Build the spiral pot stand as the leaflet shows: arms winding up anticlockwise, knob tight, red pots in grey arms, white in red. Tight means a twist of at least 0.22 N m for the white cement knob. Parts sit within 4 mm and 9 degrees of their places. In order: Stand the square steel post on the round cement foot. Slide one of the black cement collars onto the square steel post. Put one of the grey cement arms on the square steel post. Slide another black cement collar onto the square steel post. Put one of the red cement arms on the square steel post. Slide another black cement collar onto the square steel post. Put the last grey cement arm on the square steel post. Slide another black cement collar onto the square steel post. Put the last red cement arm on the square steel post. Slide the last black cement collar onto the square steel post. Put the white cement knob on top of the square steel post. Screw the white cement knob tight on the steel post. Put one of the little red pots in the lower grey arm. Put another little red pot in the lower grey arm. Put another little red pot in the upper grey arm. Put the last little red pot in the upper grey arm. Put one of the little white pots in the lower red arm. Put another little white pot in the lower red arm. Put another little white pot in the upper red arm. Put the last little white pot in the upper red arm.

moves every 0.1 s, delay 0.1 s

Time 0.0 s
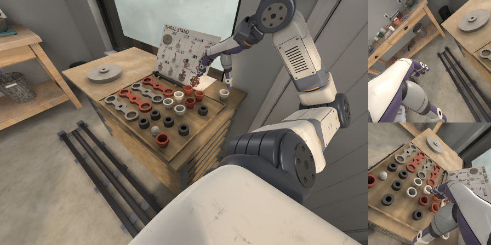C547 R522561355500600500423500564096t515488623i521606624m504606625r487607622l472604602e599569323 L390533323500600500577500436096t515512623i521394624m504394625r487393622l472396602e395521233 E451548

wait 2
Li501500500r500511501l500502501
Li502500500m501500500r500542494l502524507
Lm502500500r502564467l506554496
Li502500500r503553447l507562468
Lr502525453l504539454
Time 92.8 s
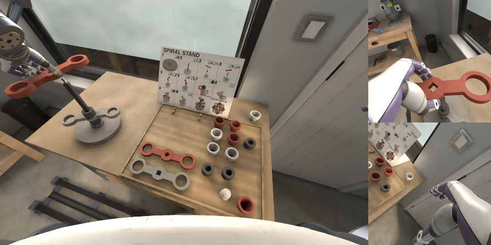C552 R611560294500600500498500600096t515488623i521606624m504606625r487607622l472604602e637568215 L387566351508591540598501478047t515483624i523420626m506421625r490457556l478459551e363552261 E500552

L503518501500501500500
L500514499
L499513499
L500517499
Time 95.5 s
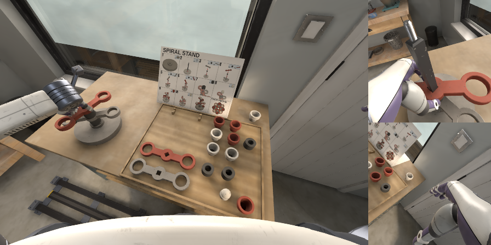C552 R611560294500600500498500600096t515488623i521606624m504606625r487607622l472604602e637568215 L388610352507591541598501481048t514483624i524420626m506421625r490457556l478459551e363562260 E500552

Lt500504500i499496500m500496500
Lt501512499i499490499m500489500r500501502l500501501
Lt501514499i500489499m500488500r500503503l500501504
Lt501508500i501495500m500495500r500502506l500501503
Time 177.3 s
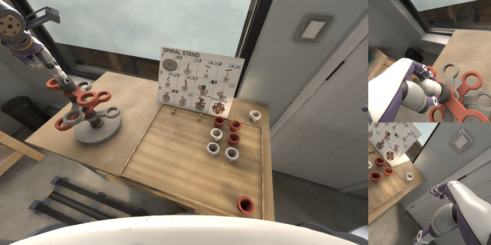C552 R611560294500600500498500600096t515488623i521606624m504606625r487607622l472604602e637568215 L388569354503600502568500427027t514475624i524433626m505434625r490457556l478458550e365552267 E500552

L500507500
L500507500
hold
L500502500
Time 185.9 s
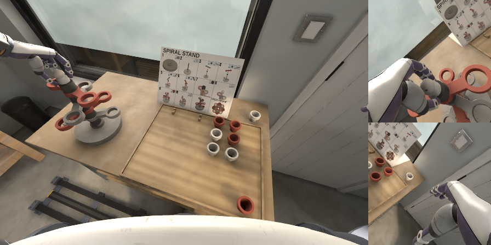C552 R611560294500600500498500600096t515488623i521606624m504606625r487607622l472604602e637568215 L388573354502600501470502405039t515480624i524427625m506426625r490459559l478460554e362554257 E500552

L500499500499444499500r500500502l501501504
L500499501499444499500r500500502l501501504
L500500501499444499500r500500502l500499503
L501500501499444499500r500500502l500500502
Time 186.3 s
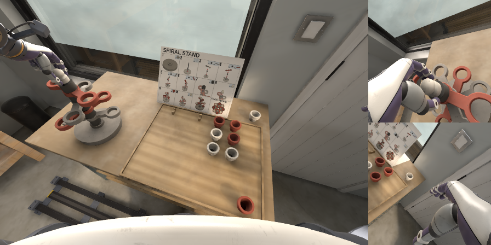C552 R611560294500600500498500600096t515488623i521606624m504606625r487607622l472604602e637568215 L388572354503600502541500409040t515480624i524426625m506426625r490459563l479461558e362552258 E500552

L501500500499454499500r500500502
L501500500499474500500r500500502
hold
L500500499499499500500r500501501
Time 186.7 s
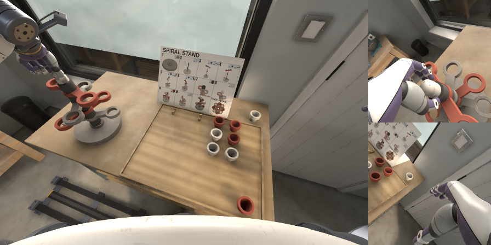C552 R611560294500600500498500600096t515488623i521606624m504606625r487607622l472604602e637568215 L388572354503600503579500439040t515480624i524426625m506426625r490459565l479461560e366553269 E500552

hold
L500500500
Lt500495500i500504500m500505500
L500500501500501500500
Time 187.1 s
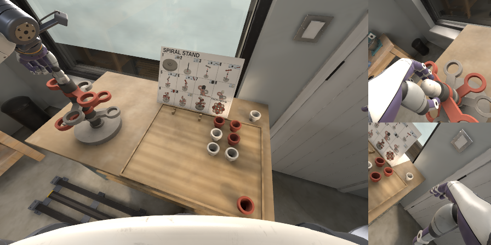C552 R611560294500600500498500600096t515488623i521606624m504606625r487607622l472604602e637568215 L388572354503600503580499440038t515480624i523426625m506427625r490460566l479461560e367553270 E500552

L500500500500502500500i500504500m500505500
L499500500500503500500t501500500i500499500m500501500
L499501500500507500500t501491498i500503499m500504498r500500499l500500499
L499501500500523501500t501480495i499508498m500509497r500500497l501500497
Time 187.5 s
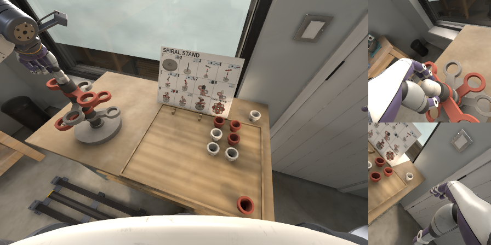C552 R611560294500600500498500600096t515488623i521606624m504606625r487607622l472604602e637568215 L388572354503600503578499437033t516478624i524429625m506431625r490460566l479461560e366553269 E500552

L500501500501541501500t501483496i499508499m500507498
L499500499501552501500i499506499m500507498r500500497l501499497e485496464
L500500500502555501500t500484495i499507498m500508497r500500497l501499497
L500500501502555501500t500481495i499510498m499510497
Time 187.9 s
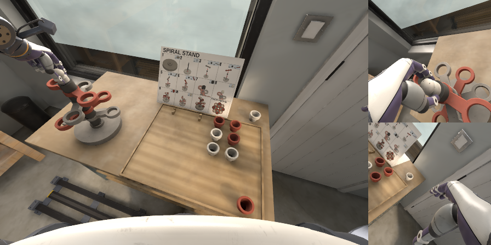C552 R611560294500600500498500600096t515488623i521606624m504606625r487607622l472604602e637568215 L388572354503600501529500404028t517474624i523431625m506432625r490460562l479461556e362552258 E500552

L500501501502555501500t500480495r500500497l500500498
L500500501502555500500t500480494m500511496r500500497l500500498
L500500500502555500500t500481495m500509497l500500498
L500501501502555501500t499485496i500507498m500507497r500499498l500499498
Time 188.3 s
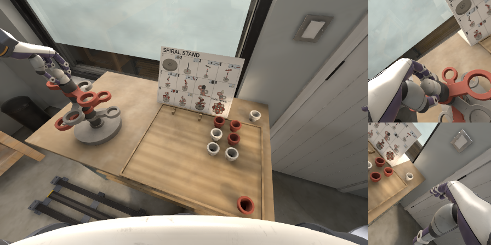C552 R611560294500600500498500600096t515488623i521606624m504606625r487607622l472604602e637568215 L388572354503600501459502409027t516474624i523431625m506433625r491460558l479460553e362553257 E500552

L501501501502555501500t499488497i500506498m500506498
L501500500502555501500t499491498i500505499m500505498e517502541
L501500500501552501500t499492498r499499499l500499499
L501500500501536501500i499504499
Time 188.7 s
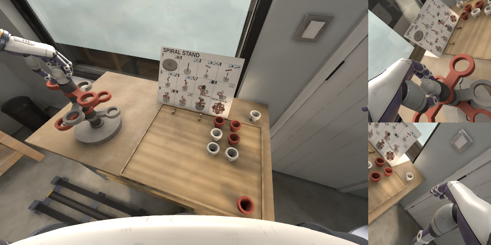C552 R611560294500600500498500600096t515488623i521606624m504606625r487607622l472604602e637568215 L388572354503600502414504450028t516474624i524431625m506432625r491459557l479459552e365555266 E500552

Lr499499499
Lm501504499r500498499
Lt499488497i500505499m501505498
Lt500486497i500506499m500506498
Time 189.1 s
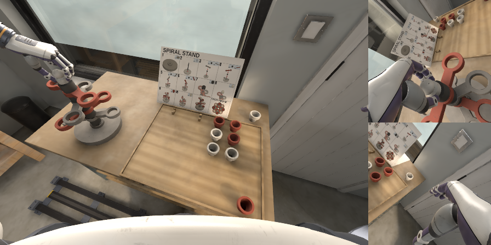C552 R611560294500600500498500600096t515488623i521606624m504606625r487607622l472604602e637568215 L388573354503600502404503471028t516475624i523431625m506433625r490458556l478459551e369554274 E500552

hold
L500500500500499500500t500493499i499503500m500503499
L500500500500496500500t500501500i499500500m501500500
L500500500500483500500t500502500i500498500m500498500
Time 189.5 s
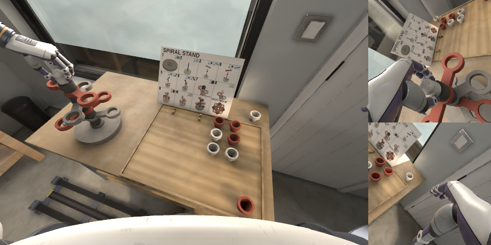C552 R611560294500600500498500600096t515488623i521606624m504606625r487607622l472604602e637568215 L388573354502600502405503469029t515476624i524431625m506432625r490457556l478459551e369554274 E500552

L500500500499463500500t500504500i500495500m500496500
L500500499498448499500t501503500m500496500
L500500498499441498500i500498500e481494456
L500500499499440498500i500499500m500497500r500502502l500501501
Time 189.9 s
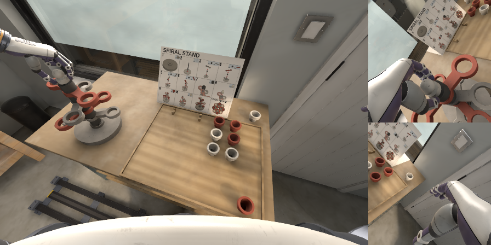C552 R611560294500600500498500600096t515488623i521606624m504606625r487607622l472604602e637568215 L388573354502600501437502422037t515479624i524427625m506428625r490457556l478459551e363554261 E500552

L500500500500441498500t500501500r500503504l500501503
L501500501500442499500i500499500r500502506l501503504
L501500501499441499500r500501504l501501505
L500499501499439499500
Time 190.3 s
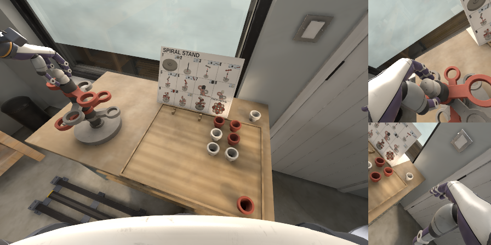C552 R611560294500600500498500600096t515488623i521606624m504606625r487607622l472604602e637568215 L388573353503600501509501400039t515480624i524426625m506426625r490460561l479461555e361552255 E500552

L500499501499439499500r500500502l500500502e510499530
L500499501499449499500r500500502l500500502
L501499501499470500500r500500502
L500500500r500500502l500500502
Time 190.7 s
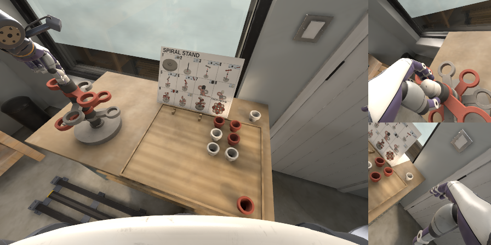C552 R611560294500600500498500600096t515488623i521606624m504606625r487607622l472604602e637568215 L388572354503600503565500424039t515480624i524426625m506426625r490460563l479461558e364552263 E500552

Lr500500502
L499500499500500500500r500500502
hold
hold
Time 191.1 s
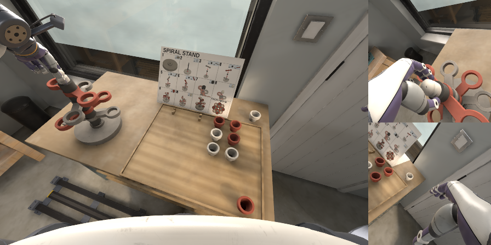C552 R611560294500600500498500600096t515488623i521606624m504606625r487607622l472604602e637568215 L388572354503600503568500427039t515480624i524426625m506426625r490460566l478461559e365552266 E500552

L500500500500501500500t500496500i500504500m500505500
L500500500500502500500i500505500
L500500500500503500500t500496500m500505500
L500501500500508500500t500501500i500501500m500501500
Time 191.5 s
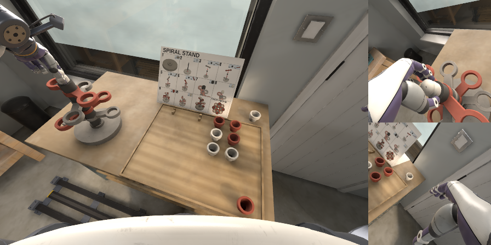C552 R611560294500600500498500600096t515488623i521606624m504606625r487607622l472604602e637568215 L388572354503600503567500426032t515477624i524430625m506430625r490460566l478461559e365552265 E500552

L500501500500526500500t500492498i500504499m500504498r500500499
L500501500500546501500t501483496i499508498m500508497r500500497l501500497
L499500499501558501500t501479495i499510498m500510497
L499500499502561501500t501477494i499510498m499511497r500500497
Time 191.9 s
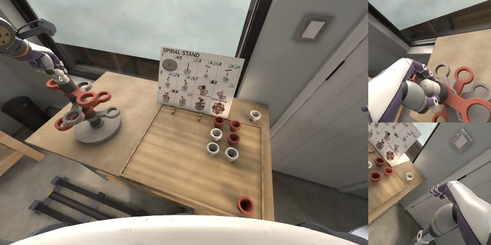C552 R611560294500600500498500600096t515488623i521606624m504606625r487607622l472604602e637568215 L388573354503600501534500406027t516475624i524433625m506432624r490460564l479461558e363552260 E500552

L499500500503560500500t500478493i499510497m499512496r500500497l501499497
L499500501503560500500t500481495m500511497
L499500501502561501500t499487496i499507498m500508497r500500497e506502519
L499500501502563501500t498489497i499505499m500507498r500500497l500500498
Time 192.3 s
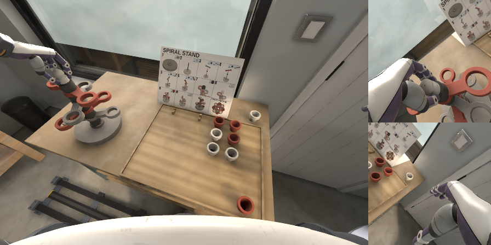C552 R611560294500600500498500600096t515488623i521606624m504606625r487607622l472604602e637568215 L388573353502600501458502409026t517474624i524433625m506432625r490460561l479460555e361553256 E500552

L500500501502563501500t498491498i499504499m500506498l500500498
L500500501502562500500t498493498m500505498r500499498l500500498
L501500501501545500500i499504499l500499498
L501499500500524500500r499499499
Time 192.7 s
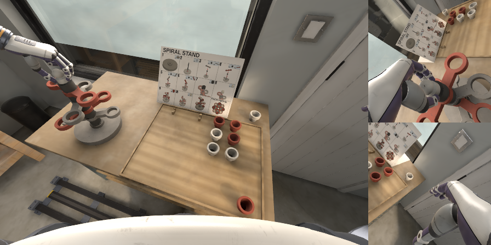C552 R611560294500600500498500600096t515488623i521606624m504606625r487607622l472604602e637568215 L388573354502600502406503466028t516475624i524433625m506432625r491460558l479460552e367554270 E500552

L501499500500507500500t498491498m500506498r499499499
Lt498487497i499506499m500508498l500499499
Lt498486497r500499499
Lm500508497r500499499
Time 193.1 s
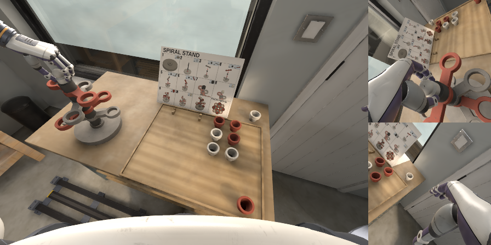C552 R611560294500600500498500600096t515488623i521606624m504606625r487607622l472604602e637568215 L388573354503600502403503478027t516475624i524433625m506432625r490459557l478459551e370554276 E500552

Lt499488497
Lt499490498i500504499m500506498r500499499
Lt498492498i500503499m500505498
Lt498493499m500504499
Lt498494499i499502500
Lr500500501l500500501
hold
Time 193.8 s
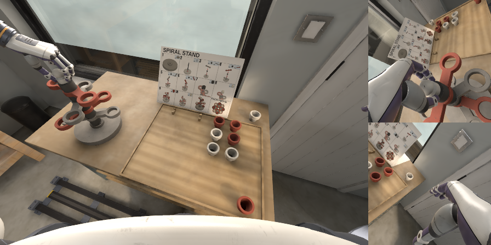C552 R611560294500600500498500600096t515488623i521606624m504606625r487607622l472604602e637568215 L388572354503600502403503478028t515475624i523433626m506432626r490457556l478458551e370554276 E500552

L500500500500499500500t499496499i500501499m500503499
L500500500500496500500t500499500m500501500r500500499l500500499
L500500500500487500500t500502500i500498500m500498500
L500500501499470500500t500504500i500496500m500496500
L499500500499454499500t500505500i500494501m500493500r500500501l500500501e479498459
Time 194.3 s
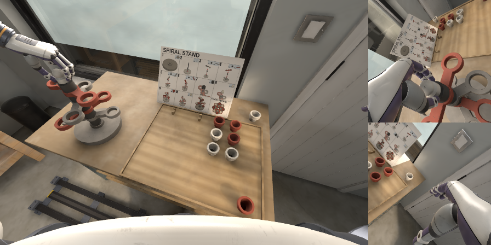C552 R611560294500600500498500600096t515488623i521606624m504606625r487607622l472604602e637568215 L388572354502600502405503467031t515477624i524432625m506431626r490458556l478458550e369554275 E500552

L499500499499446499500t500504500i500494500m500495500r500501502l501503503
L500500499499444498500t500502500i500497500r500502506l500501504
L501500500499444498500r500501504l501502506
L501500500499444498500l501501505
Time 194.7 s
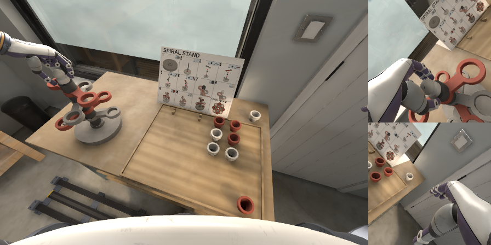C552 R611560294500600500498500600096t515488623i521606624m504606625r487607622l472604602e637568215 L388573354502600501448502415041t515481624i524426625m506425626r490459560l478460553e363553260 E500552

L500501500499444499500r500499504l500500503
L500500500499444499500l500500502
L500499501499444499500m500501499l500500502
L501499501499444499500r500500502e508498526
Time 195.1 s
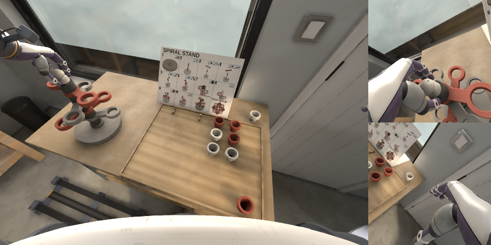C552 R611560294500600500498500600096t515488623i521606624m504606625r487607622l472604602e637568215 L388573354503600502517501402041t515481624i524426625m506425626r490459564l478461558e361552255 E500552

L501500501499444499500
L500500501499452499500r500501501
L500500500499470500500
Lr500501501
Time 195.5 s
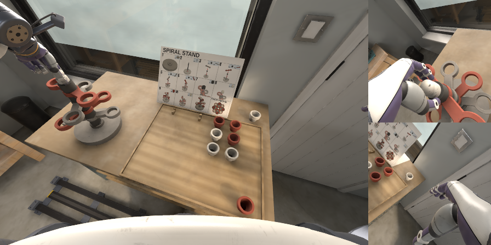C552 R611560294500600500498500600096t515488623i521606624m504606625r487607622l472604602e637568215 L388572354503600503575500433040t515481624i524426625m506426625r490459565l478461559e365552266 E500552

hold
hold
hold
hold
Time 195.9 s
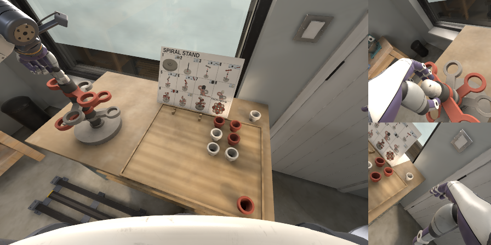C552 R611560294500600500498500600096t515488623i521606624m504606625r487607622l472604602e637568215 L388572354503600503578500437040t515481624i524426625m506426625r490460566l478461559e366552269 E500552

hold
L500501500
hold
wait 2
L500500500500501499500t500495500i500505500m500504500
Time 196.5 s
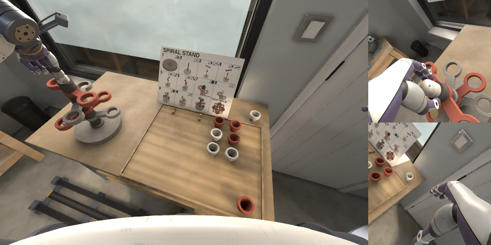C552 R611560294500600500498500600096t515488623i521606624m504606625r487607622l472604602e637568215 L388573354503600503578500437040t515481624i524426625m506426625r490460566l478461559e366552269 E500552

L500500499500502499500
L500500499500503500500t500495500i500505500m500504500
L500500500500507501500t499500500i499500500m500499500
L500500500500523501500t500492498i500503499m500502499r500500499
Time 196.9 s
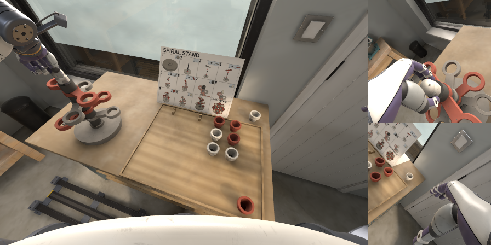C552 R611560294500600500498500600096t515488623i521606624m504606625r487607622l472604602e637568215 L388573354503600502576499435032t515477624i524431625m506430625r490460566l478461559e366552268 E500552

L500500500501541501500t501482495i499508498m500507498r500500497l501500498
L499501499501552501500t503472491i499513497m500513496
L499500499502555500500i499513497r500500497l501499497
L499500500502555500500t502475492i498514496m500513496r500500497
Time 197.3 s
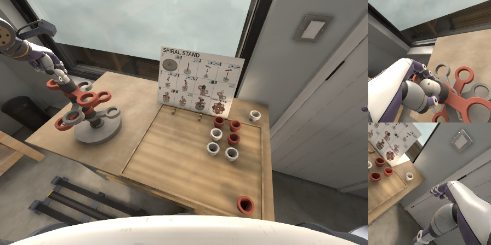C552 R611560294500600500498500600096t515488623i521606624m504606625r487607622l472604602e637568215 L388573354502600501534500406027t516473623i524431625m506431624r491460564l479461557e363552260 E500552

L500500501502555500500t501477493i498514496m499512496l501500498
L500500501502555501500t500480494i498512497m499510497r500500497l500500498
L500500501502556501500t500483495i499510497m500508497l500500498e504501514
L500500501502556501500t500485496i499508498m500507498r499500497l500500498
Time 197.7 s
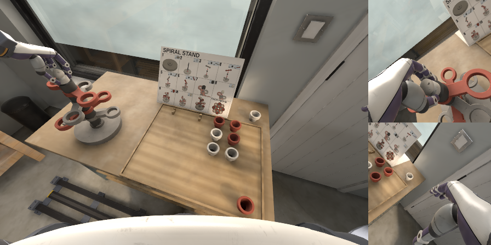C552 R611560294500600500498500600096t515488623i521606624m504606625r487607622l472604602e637568215 L388573354502600501456502410027t516474624i523432625m506432625r491460560l479460554e362553257 E500552

L500500501502555501500t500488497i500507498m500506498l500499498
L500500500502555501500t499489497m500505498r500499498l500499498
L501500500502553501500t499490498i499507499r500499498
L501500500501536500500l500499498
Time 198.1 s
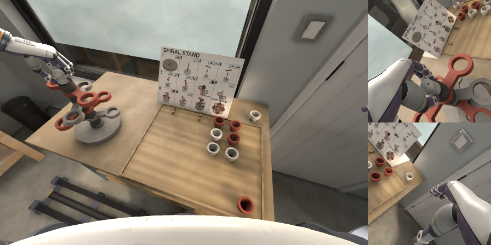C552 R611560294500600500498500600096t515488623i521606624m504606625r487607622l472604602e637568215 L388573354502600502412503453028t516474624i524431625m506431625r490460558l479459552e365554267 E500552

L501500500500517500500t500487497i499508498m500506498r500499499
Li499507498
Lm500505499r500498499
Lt500487497i499506499
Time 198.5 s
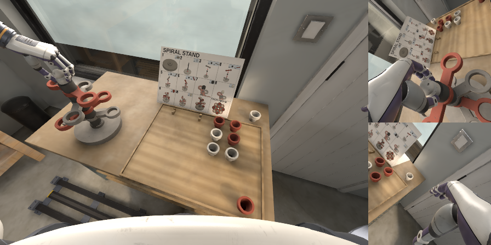C552 R611560294500600500498500600096t515488623i521606624m504606625r487607622l472604602e637568215 L388573354503600502403503475028t515475624i524432625m506432625r490459556l478459551e370554275 E500552

L500500500500498500500t500494499i500503499m500502499r500499500
L500500500500496500500t501500500i501500500m500500499r500501501
L500500500500484500500t500502500i500498500m500498500
L500500500499466500500t500504500i500496500m500496500r500501500
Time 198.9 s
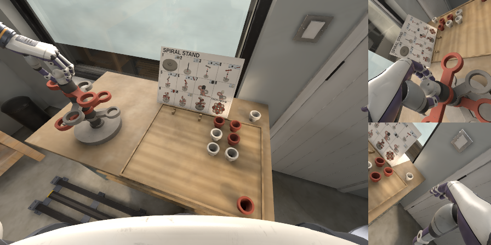C552 R611560294500600500498500600096t515488623i521606624m504606625r487607622l472604602e637568215 L388573354503600502404503471030t515476624i524431625m506431625r491458556l478458551e369554275 E500552

L500500500499451499500t500503500e479497458
L500500499499445498500i500497500
L500500499499444498500i500498500r500501502l500501501
L500500500499444499500t500501500m500499500l500501503
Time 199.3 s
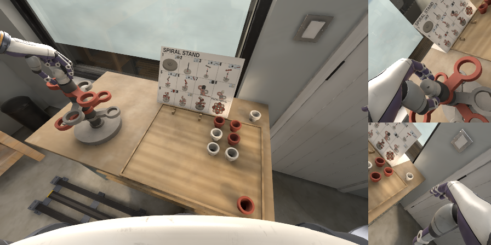C552 R611560294500600500498500600096t515488623i521606624m504606625r487607622l472604602e637568215 L388573354502600501438503421037t515479624i524428625m506427625r491459556l478459551e363553262 E500552

L500500501499444499500i500499500m500499500r500501506l501503504
L501499501499444499500i500499500m500499500l501501506
L501500500499444499500l500500504
L501499500499444499500r500500502l500500503
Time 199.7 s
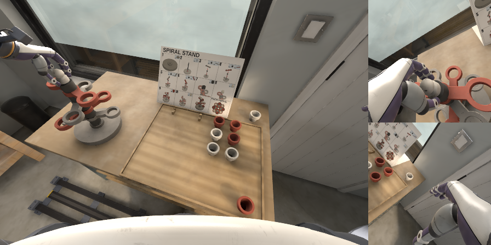C552 R611560294500600500498500600096t515488623i521606624m504606625r487607622l472604602e637567215 L388573354503600501515501401039t515480624i524426625m506426625r491460562l479461557e361552256 E500552

L500500501499444499500r500500502l500500502e510497530
L500499501499444499500
L500500501499455499500r499500502l500500502
L500500500499474500500m500499500r499500502
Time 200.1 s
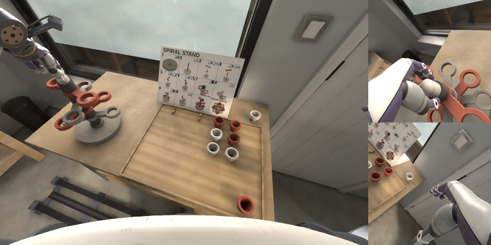C552 R611560294500600500498500600096t515488623i521606624m504606625r487607622l472604602e637567215 L388573354503600503570500429039t515480624i524426625m506426625r491460564l479461559e364551264 E500552

hold
Lr500500501
hold
Lt500496500i500505500m500504500
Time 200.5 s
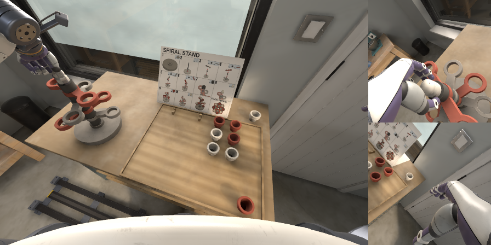C552 R611560294500600500498500600096t515488623i521606624m504606625r487607622l472604602e637568215 L388573354503600503580499440040t515480624i524426625m506425625r490460566l478461560e367551269 E500552

hold
L500500500500502500500t500496500
L500500500500504500500t500499500i499500500
L500500500500508500500t501488498i499506499m500505499r500500499l501500499
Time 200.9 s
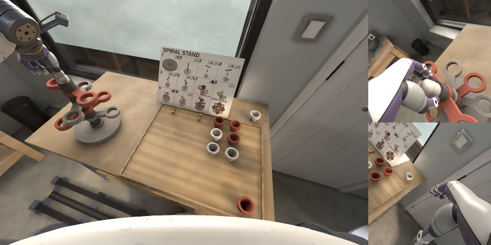C552 R611560294500600500498500600096t515488623i521606624m504606625r487607622l472604602e637568215 L388573354503600502579499438032t515477624i524430625m506429625r490460566l478461560e366551269 E500552

L500500500500523500500t502476493i498512497m500511497r500500497l501500497
L500500500501540501500t503468488i498517495m500514494
L499500499502552501500t502473490i499514496m500512495r500500497
L499500499502555501500t501476492m500512496r500500497l501500497
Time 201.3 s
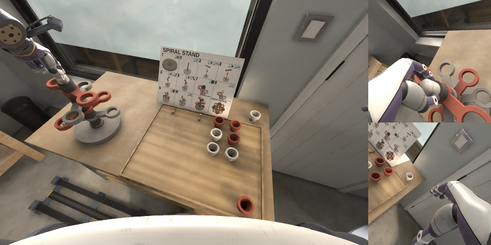C552 R611560294500600500498500600096t515488623i521606624m504606625r487607622l472604602e637568215 L388573354503600501553500415026t516473624i523432625m506431624r490460563l479461557e364552264 E500552

L499500500502555501500t500479494i499512497m500511497
L499500501502555501500t499483495i498510498m500509498r500500497
L499500501502555500500t498487496i498508498m500507498r500499497l500500498
L499500501502556500500t498490498i499505499m500505499l500500498e503501511
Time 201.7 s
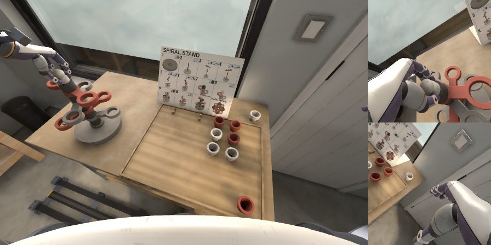C552 R611560294500600500498500600096t515488623i521606624m504606625r487607622l472604602e637568215 L388573354502600501484501401026t517473624i524433625m506431625r490460560l479461555e361552255 E500552

L499500501502555500500t498493499i499504499m500504499r500499497l500500498
L500500501502556501500t498494499m500503499l500499498
L500500501502555501500t497494499i499503500r500499498
L500500501501553501500t497495499
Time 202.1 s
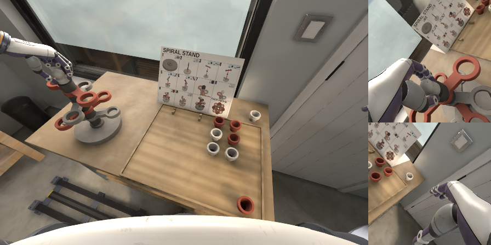C552 R611560294500600500498500600096t515488623i521606624m504606625r487607622l472604602e637568215 L388573354502600502423503436028t516474624i524432625m506431625r490459557l479460552e363553262 E500552

L500500500501536500500i500503499r499498500l500499500
L501500500500518500500t498496499i500502499m500502499l500499501
Lt498497499r500499502
Lr500500502l501500502
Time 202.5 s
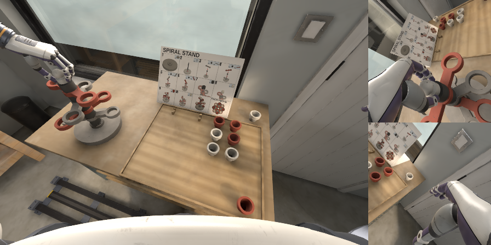C552 R611560294500600500498500600096t515488623i521606624m504606625r487607622l472604602e637568215 L388573353502600503404503471028t515475624i524432625m506431625r490458557l478459552e369554274 E500552

Lt498496499r500501502
Lt498494499i500502500m500503499
L500500501500498500500t499497500i500501500m500501500r500500499l500500499
L500500500500496500500t501500500i500499500m500499500
